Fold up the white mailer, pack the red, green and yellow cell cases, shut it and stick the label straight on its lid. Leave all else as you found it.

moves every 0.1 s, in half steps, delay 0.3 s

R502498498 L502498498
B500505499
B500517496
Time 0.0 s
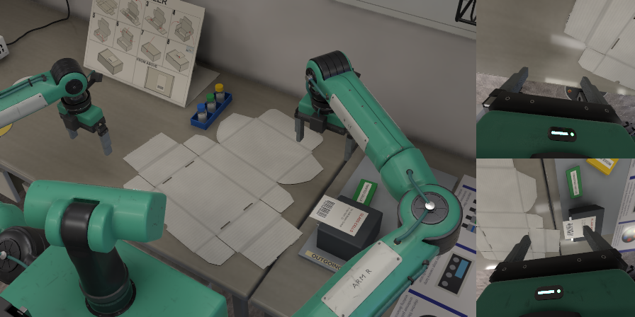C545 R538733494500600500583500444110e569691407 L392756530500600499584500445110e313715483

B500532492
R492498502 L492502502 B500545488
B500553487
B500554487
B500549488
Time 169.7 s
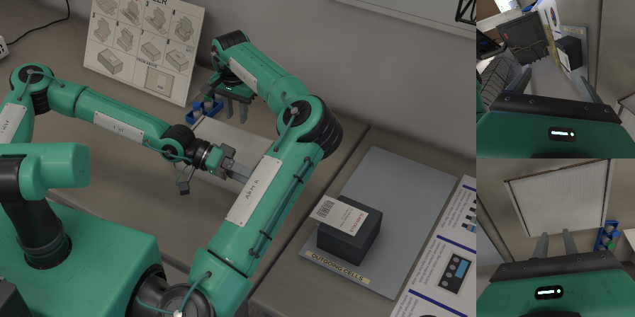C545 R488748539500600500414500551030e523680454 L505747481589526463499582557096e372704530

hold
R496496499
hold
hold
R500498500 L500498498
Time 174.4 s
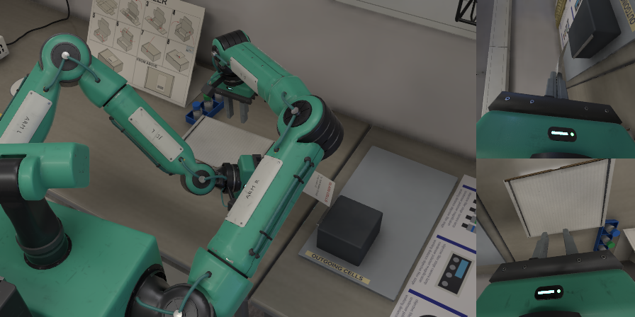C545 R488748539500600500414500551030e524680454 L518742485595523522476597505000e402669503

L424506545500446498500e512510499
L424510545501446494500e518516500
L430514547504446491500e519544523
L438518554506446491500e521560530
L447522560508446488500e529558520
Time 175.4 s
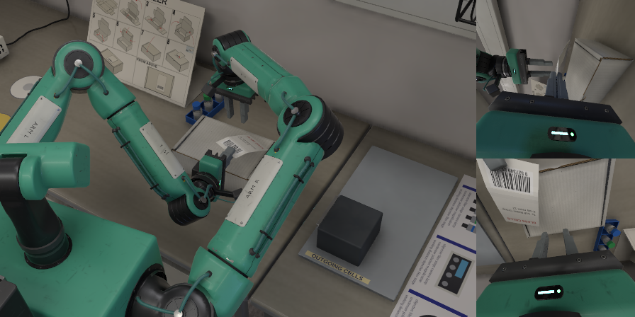C545 R488748540500600500414500551030e524680454 L483746512536513592489599490000e410675501

L490546512495488503500
R495504497 L494536499495496503500
R495534495500502500500 L495530495495500503500
R497562495 L497528495495502503500
R497550496 L498518498
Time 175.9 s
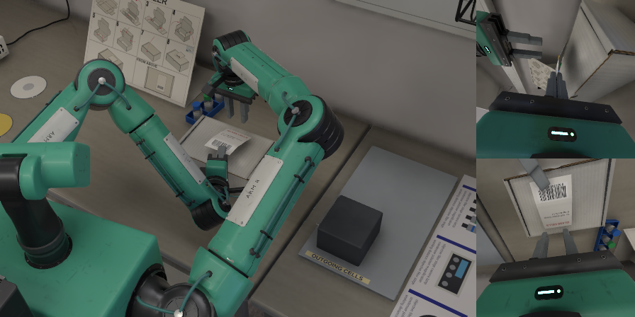C545 R488748540500600500414500551030e524680454 L477757522508509599494600492000e416688504

L498504498498500500500e502500498
hold
hold
hold
hold
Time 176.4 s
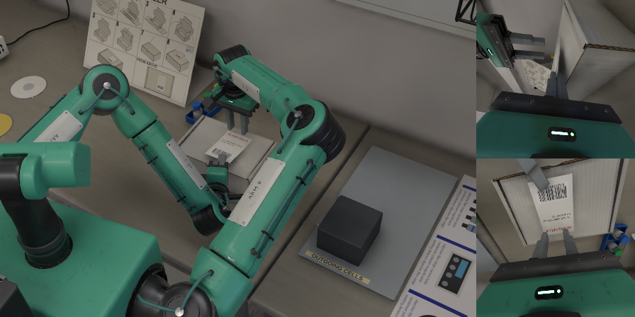C545 R488758539500600500414500552030e525684455 L477763522508512599492599488000e417692504

L498498502
R496498499
L498498500
hold
hold
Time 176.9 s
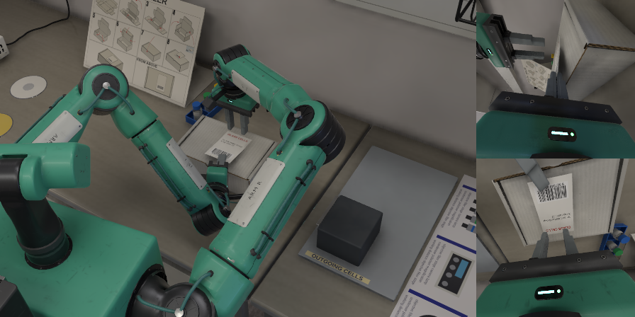C545 R488758539500600500414500552030e525684455 L477763522508513599492599488000e417691504

R491524498
R485550495
R487552497
R496536499
R498518498 L498492498
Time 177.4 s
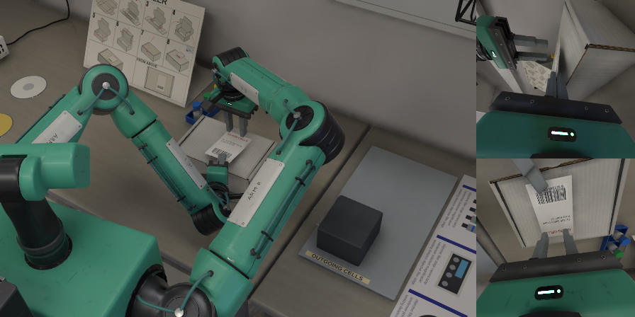C545 R486761539500600500414500552030e525685456 L477763522508513599492599488000e417691504

L500490498500500500513
L498492498
hold
hold
L499498494
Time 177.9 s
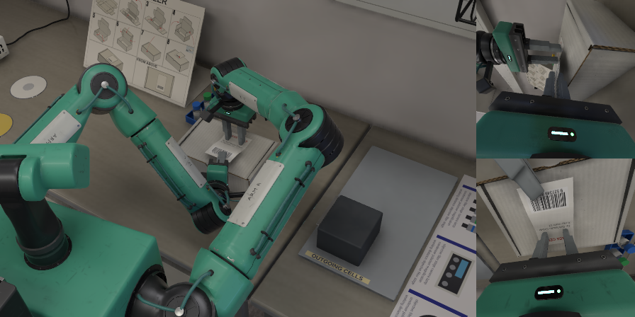C545 R486767538500600501414500552030e525688457 L477762522508513599492599488013e416691504

L497494476
L493490458
L484482454
R498508498 L470478465500500500507
R494494493 L449478492496504501500e466468515
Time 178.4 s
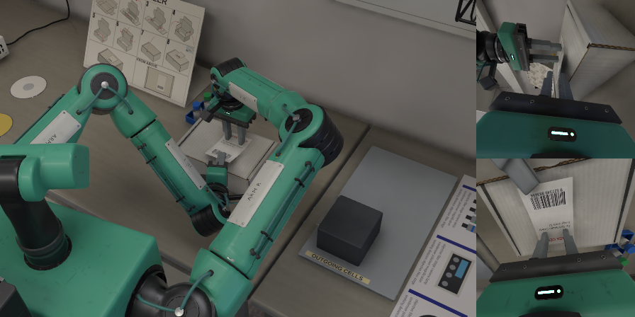C545 R486767538500600501414500552030e525688457 L477761518508513599492599488013e417690504

R488480482 L430482517491508504507e439456531
R477478466 L422480529489510506500
R470492453 L420478529489512508506
R478514466 L425478532489512508500
R493526487e497508505 L428480536488510509507e399452527
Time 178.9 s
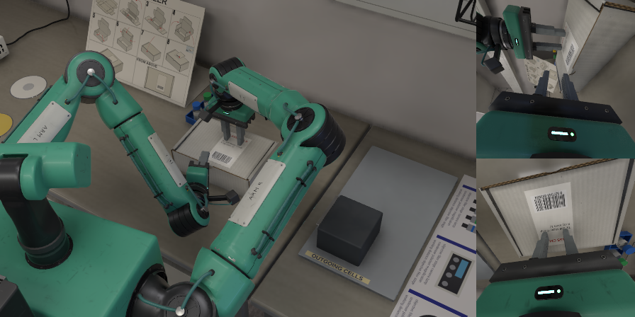C545 R484765536500600500414500552030e525687456 L465756516512518598490598484027e411684506

R500522498 L428480538488510509500e395452518
R498508498 L432480535489510508500
R494492493 L457486521495508505500
R490478482 L485494507498502502500
R480478463 L500498498
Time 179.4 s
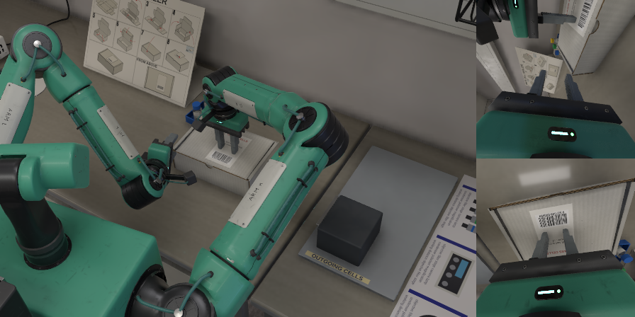C545 R481767531500600501414500552030e526684454 L445751525521529593480595475040e385671514

R473494450
R478516464
R491530486
R500522498
R500504500498500500516
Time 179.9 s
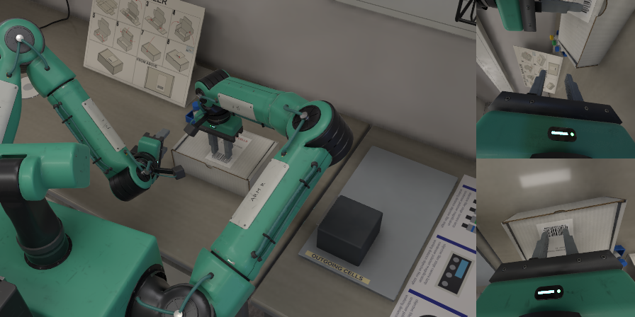C545 R476765523500600501414500552030e528681451 L441750527522531592477594474040e376668515

R502470502
R507430503500500500525
R513402501
R519400494500500500517e502460473 L497496496500500500530
R527404492
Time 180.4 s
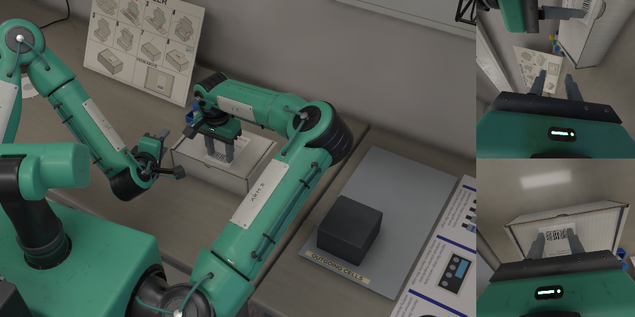C545 R476763523500600500414500552056e528681451 L441750527522531592477594474040e376668515

R529412492
R519446494
L500498498
hold
R498500498
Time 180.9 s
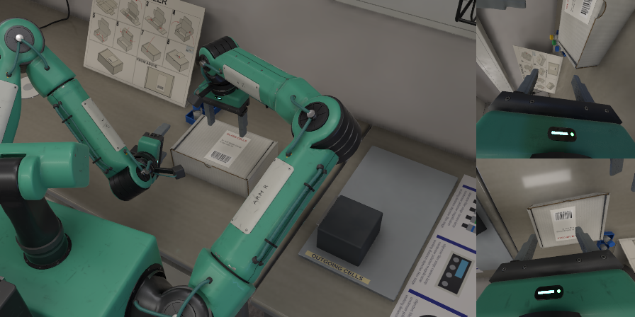C545 R483739522500600500415500552080e529671443 L441750527522531592477594474070e376668515

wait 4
R500498498
L499498496
hold
hold
hold
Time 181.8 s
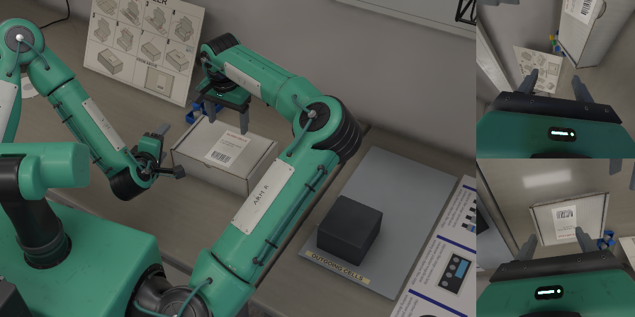C545 R483738522500600500414500552080e530670442 L441750527522531592477594474070e376668515

hold
hold
hold
hold
hold
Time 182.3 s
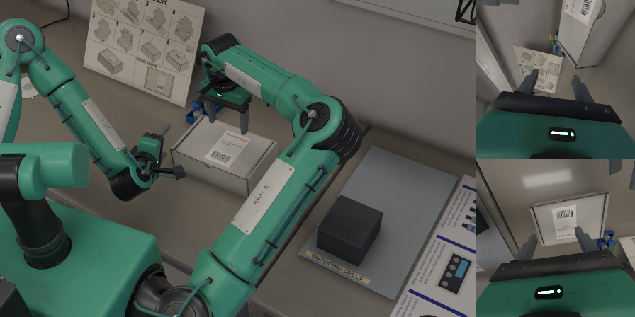C545 R483738522500600500414500552080e530670442 L441750527522531592477594474070e376668515

hold
hold
hold
hold
hold
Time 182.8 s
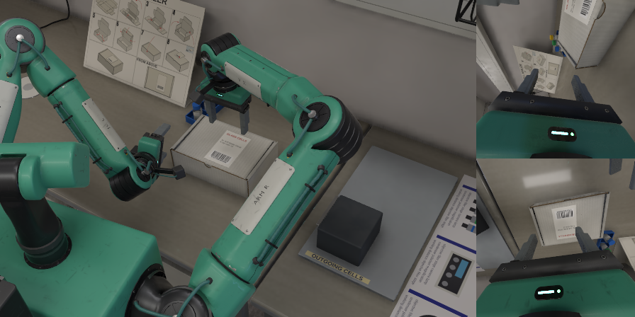C545 R483738522500600500414500552080e530670442 L441750527522531592477594474070e376668515

done
